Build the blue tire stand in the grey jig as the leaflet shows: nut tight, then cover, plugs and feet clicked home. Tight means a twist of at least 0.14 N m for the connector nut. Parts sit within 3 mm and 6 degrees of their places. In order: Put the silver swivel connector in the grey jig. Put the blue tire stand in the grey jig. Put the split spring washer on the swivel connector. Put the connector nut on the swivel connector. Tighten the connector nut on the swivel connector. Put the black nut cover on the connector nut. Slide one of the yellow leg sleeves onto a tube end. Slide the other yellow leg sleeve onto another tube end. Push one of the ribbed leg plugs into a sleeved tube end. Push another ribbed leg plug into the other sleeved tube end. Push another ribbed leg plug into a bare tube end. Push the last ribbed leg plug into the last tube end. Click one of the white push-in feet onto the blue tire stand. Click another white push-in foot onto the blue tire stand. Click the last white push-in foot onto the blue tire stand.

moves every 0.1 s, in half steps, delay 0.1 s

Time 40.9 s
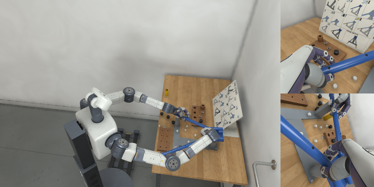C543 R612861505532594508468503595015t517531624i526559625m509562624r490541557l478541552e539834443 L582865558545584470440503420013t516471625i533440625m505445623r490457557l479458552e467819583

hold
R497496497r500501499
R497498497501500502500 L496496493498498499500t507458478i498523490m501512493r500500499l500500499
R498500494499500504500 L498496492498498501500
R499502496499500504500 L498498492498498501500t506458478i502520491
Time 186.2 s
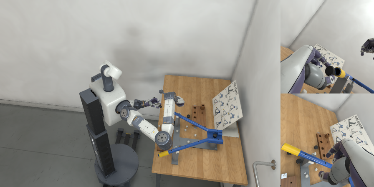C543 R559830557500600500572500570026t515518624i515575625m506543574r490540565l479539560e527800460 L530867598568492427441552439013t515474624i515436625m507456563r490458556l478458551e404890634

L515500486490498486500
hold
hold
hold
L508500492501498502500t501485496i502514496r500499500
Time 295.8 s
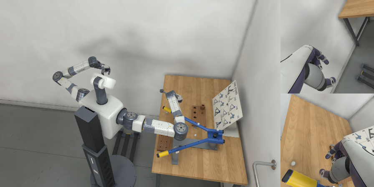C543 R561857595504600499563498578018t515524624i515570625m506543574r490540566l478539559e558814497 L414830661499600500432499427024t515481624i515426625m506457574r490460566l479461560e321812631

R435562564472502466500
R435576549473502468500
R446592530473500470500e481532611
R460604511473500470500
R481596497478500475500
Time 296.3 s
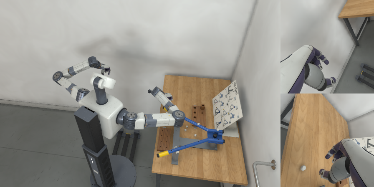C543 R547875606529593476564499577018t515524624i515570625m506543574r490540566l478539559e556822526 L414830661500600500432500427024t515481624i515426625m506457574r490460566l479461560e321812631

R495576491485500483500
R502546491
hold
R500502500
hold
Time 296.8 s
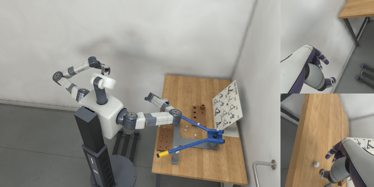C543 R546887604538587468564500577018t515524624i515570625m506543574r490540566l478539559e553827530 L414830660500600500432500427024t515481624i515426625m506457574r490460566l479461560e321812631

hold
R504518499
R507536496
R509548493
R509544493
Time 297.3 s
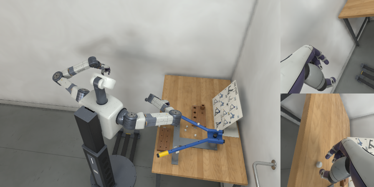C543 R547893604538587468564500577018t515524624i515570625m506543574r490540566l478539559e553830529 L414830660500600500432500427024t515481624i515426625m506457574r490460566l479461560e321812631

R507526494
R503512497
hold
R498500501t500505500i500496500
hold
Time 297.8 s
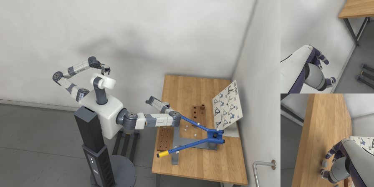C543 R548896603538587468564500577016t515525624i515569625m506543574r490540566l478539559e553831529 L414830660500600500432500427024t515481624i515426625m506457574r490460566l479461560e321812631

Rt500505500i500496500
Rt500504500i500496500
Rt499504500i500496500
Rt499504500i500495500
Rt499504500i500495500
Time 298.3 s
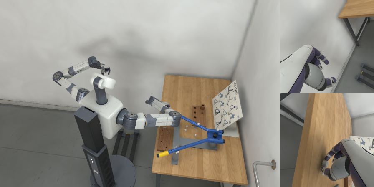C543 R548896603538587469564500577007t515532625i515563626m506543574r490540566l478539559e553831529 L414830660500600500432500427024t515481624i515426625m506457574r490460566l479461560e321812631

Rt500501500i500499500
Rt501505498i501495498m500500499r500500499
Rt502510497i502491497m500500497r500500497l501501498
Rt502512496i502489496
Rt501511497m500500497r500500497l501501497
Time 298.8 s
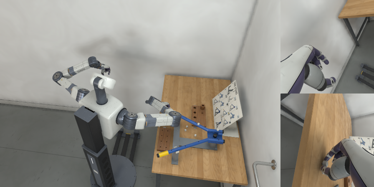C543 R548896603538587469564500577004t515533624i516561625m507544572r490540564l479540557e553831529 L414830660500600500432500427024t515481624i515426625m506457574r490460566l479461560e321812631

Rm500500497r500500497
Rt501511497m500500497r500500497l500500498
Ri501490497m500500497r500500497l500500498
hold
R501488502m500500497r500501497l500501498
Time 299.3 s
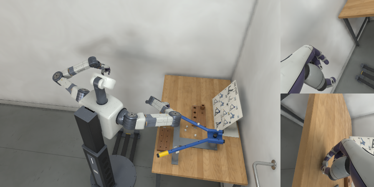C543 R548896603538587469564500577004t515533624i516561625m507544567r490540560l479540554e553831529 L414830660500600500432500427024t515481624i515426625m506457574r490460566l479461560e321812631

R501468502499500498500e504480505
R507440502498502494500m500500497r500501498l500501498
R518416499500502492500
R531402493500502492500
R545398483501500489500m500501499r500501499l500501499
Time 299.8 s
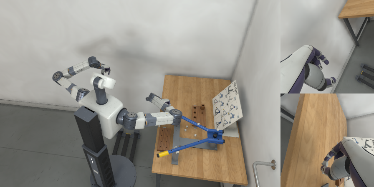C543 R551881603542585468564497576004t515533624i516561625m507544564r490541557l478541552e555824527 L414830661500600500432500427024t515481624i515426625m506457574r490460566l479461560e321812631

R554408469500500492500e518450453
R560414454500502492500e518450439
R560428440500502494500r499501499e515458421
R561436427501500496500e511468404
R561448414e505470391
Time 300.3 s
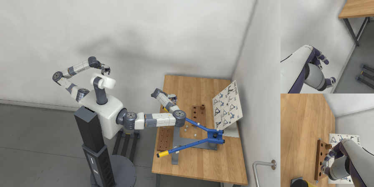C543 R566861592547582468564493576005t515533624i516561625m507545563r490542556l478542551e559814511 L414830661500600500432500427024t515481624i515426625m506457574r490460566l479461560e321812631

R558456409502498499500
R552462405
R549466399501498502500
R541476401
R533486408501500502500
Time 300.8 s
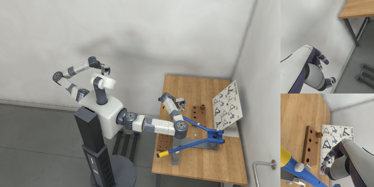C543 R578852569547583470563492577005t515533624i516561625m507545563r490543556l478542551e555809482 L414830660500600500432500427024t515481624i515426625m506457574r490460566l479461560e321812631

R523504427
R512526453
R506532476
R502522491
hold
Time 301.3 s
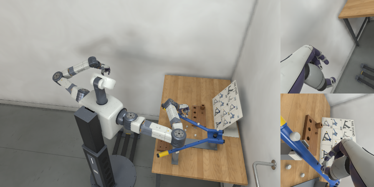C543 R582856558547583470563492577005t515533624i516561625m507545563r490543556l478542551e551809470 L414830660500600500432500427024t515481624i515426625m506457574r490460566l479461560e321812631

hold
hold
R500510500
R500518500
R500522500499500502500
R501518502
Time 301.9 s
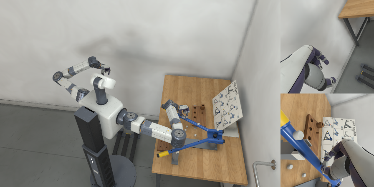C543 R582859558546583470563493577005t515533624i516561625m507545563r490543556l478542551e551809471 L414830660500600500432500427024t515481624i515426625m506457574r490460566l479461560e321812631

R501512502
hold
hold
hold
R502510499t501521492i503480492m500500501r500500501l501499501
R500520500t503534484i506468484r500500502
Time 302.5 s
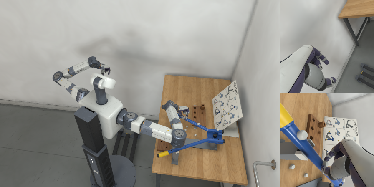C543 R582861558546584470563493577004t515533624i516560625m507545563r490542556l478542551e551810471 L414830660500600500432500427024t515481624i515426625m506457574r490460566l479461560e321812631

R499524498t505540479i508463479r500500501
R501526498500500500500t507539479
R506524498i508463478m500500499r500501499l500500499
R506520498t510538479
R508510498t509538479
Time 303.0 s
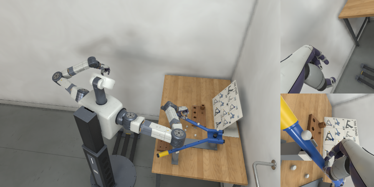C543 R581862558547583470563492577002t511536623i516560625m507545563r490543556l478541551e551810471 L413830660500600500432500427024t515481624i515426625m506457574r490460566l479461560e321812631

R508500498
R508492498
R506488498
R506488498
hold
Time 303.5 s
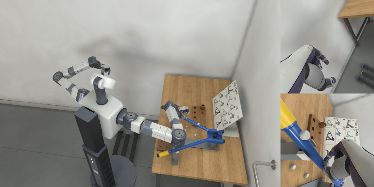C543 R581861558546584470563493577002t513535623i516560625m507545563r490543556l478541551e551810471 L414830661500600500432500427024t515481624i515426625m506457574r490460566l479461560e321812631

hold
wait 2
R502498499t504530486i505471485
R504500499t501511497i501489497
R502502499t500499500i500501500
Rt500497500i500503500
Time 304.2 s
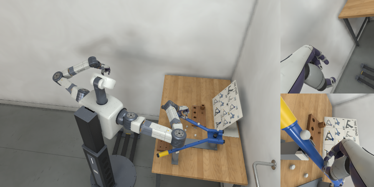C543 R581861558546584470563493577004t513534624i516561625m507545563r490543556l478541551e551810471 L414830660500600500432500427024t515481624i515426625m506457574r490460566l479461560e321812631

Rt500496500i500505500
Rt500491500i499509500m500499505r500498503l500500503
Rt501492500i499506500m500498507r500499503l500499503
Rt502496500i499502500m500499507r500498506l501498506
Rm499500506r500500504l501499503
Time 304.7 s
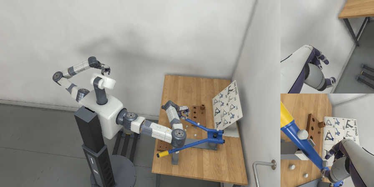C543 R582861558546583470563493577017t514524624i515569625m507543569r490542559l478541554e551810471 L414830660500600500432500427024t515481624i515426625m506457574r490460566l479461560e321812631

R498488501t501500500i500501500r500500504l500500503
R495466504i500501500r500500502l500500502
R488446503504506501500m500500501r500500502
R481436499512516505500m500500501
R477446486519526507500r500499501l501500501
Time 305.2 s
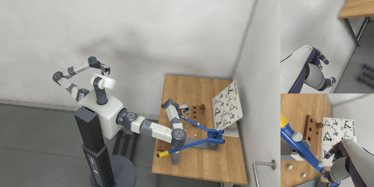C543 R580854558545584470565492575018t515524624i515570625m506543573r490541564l478540558e551809471 L414830660500600500432500427024t515481624i515426625m506457574r490460566l479461560e321812631

R474470468522532506500r500499501
R478500458522534506500
R484520459523534508500r500500501
R492532465523534508500
R496538470523532508500
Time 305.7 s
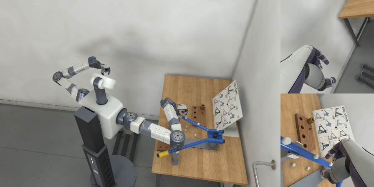C543 R575851551532592477583484553018t515524624i515570625m506543574r490540566l479540559e548808465 L414830660500600500432500427024t515481624i515426625m506457574r490460566l479461560e321812631

R499544475522532506500
R502544477522534506500
R505544480525534508500
R505544482525534508500
R506544484523532508500
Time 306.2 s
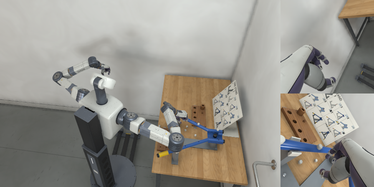C543 R575861545521597489595482524018t515524624i515570625m506543574r490540566l479540559e546808461 L414830660500600500432500427024t515481624i515426625m506457574r490460566l479461560e321812631

R506546486522532506500
R509546487522534506500
R509550487523534508500
R510550491525534508500
R510552491525532508500
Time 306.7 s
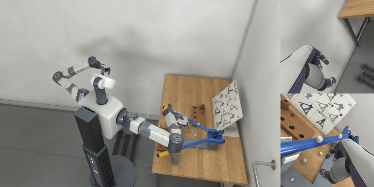C543 R576873542514599503599486493018t515524624i515570625m506543574r490540566l479540559e546809461 L414830660500600500432500427024t515481624i515426625m506457574r490460566l479461560e321812631

R512554497524532506500
R512556499522532506500
R515558508522532506500
R517554518521530507500
R515542517514522505500e519510530
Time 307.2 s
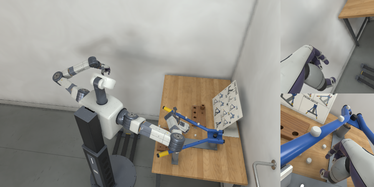C543 R579886543511597520594496465018t515524624i515570625m506543574r490540566l479540559e549811466 L414830660500600500432500427024t515481624i515426625m506457574r490460566l479461560e321812631

R509520510507510502500e511500518
R503504503
hold
hold
R506512515
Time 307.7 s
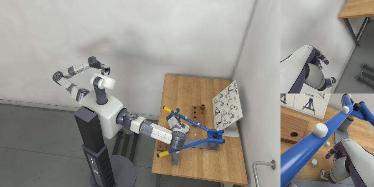C543 R581890545511597523591500458018t515524624i515570625m506543574r490540566l479540559e550811468 L414830660500600500432500427024t515481624i515426625m506457574r490460566l479461560e321812631

R512524528
R515530537
R513526532
R510516520
R504506507
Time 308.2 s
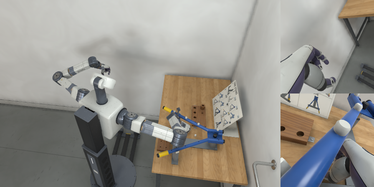C543 R583896552511597523591500459018t515524624i515570625m506543574r490540566l479540559e553814476 L414830661500600500432500427024t515481624i515426625m506457574r490460566l479461560e321812631

hold
Rt500504500i500496500
hold
Ri500496500
Rt500503500i500496500
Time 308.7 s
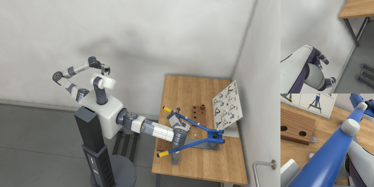C543 R584896552511597523591500459013t515528624i515567625m506543574r490540566l479540559e553815476 L414830660500600500432500427024t515481624i515426625m506457574r490460566l479461560e321812631

Rt500503500i500496500
Rt500503500i500496500
Rt500503500i500496500
Rt500503500i500495500
Rt500501500i500499500
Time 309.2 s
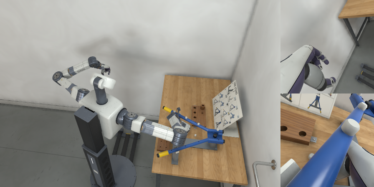C543 R584896552511597523591500459007t515531624i516562626m506543574r490540566l479540559e553815476 L414830660500600500432500427024t515481624i515426625m506457574r490460566l479461560e321812631

Rt500503499i500496498r500500499
Rt500507498i501492497m500500498r500500497l500500498
Rt501511497i502489497m500500497
Rm500500497r500500497l501500497
Rt501511497m500500497r500500497
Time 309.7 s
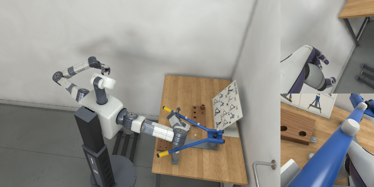C543 R584896552511597523591500459005t515532624i516560625m506543572r490540563l479540557e553815476 L414830660500600500432500427024t515481624i515426625m506457574r490460566l479461560e321812631

Rm500500497r500500497l501500498
Rm500500497r500500497l500500498
hold
Rt502511497m500500497r500501497l500500498
R499494496502502499500
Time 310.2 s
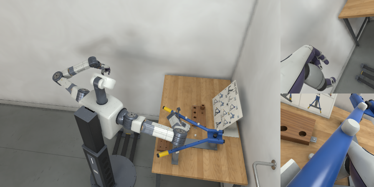C543 R584896552511597523591500459005t515532624i516560625m506544568r490540559l479540554e553815476 L414830660500600500432500427024t515481624i515426625m506457574r490460566l479461560e321812631

R496482487502504499500m500500497r500501498l500501498
R497468466504510499500
R502458439508518498500m500501498r500501499
R510450416509526495500
R519444403509534495500m500501498r499501499l500501499
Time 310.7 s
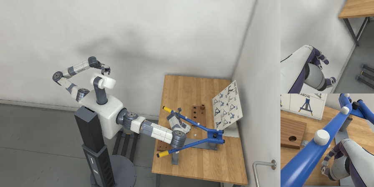C543 R584888542515595526586500449005t515532624i516560625m506545564r490542557l479541552e549811466 L414830660500600500432500427024t515481624i515426625m506457574r490460566l479461560e321812631

R524436406510538497500
R523428417508540500500
R516418429505540503500
R511410437501542504500
R513408434497540505500
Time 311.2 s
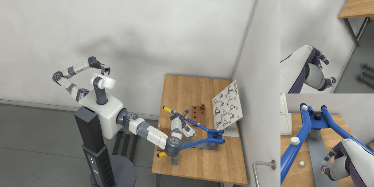C543 R589870522524594525564504423005t515532624i516560625m506545562r490542556l478542551e539806452 L414830660500600500432500427024t515481624i515426625m506457574r490460566l479461560e321812631

R520410428493540506500
R527424424491536507500
R531444423491532507500e490506488
R529470432491526507500
R522502450493518504500
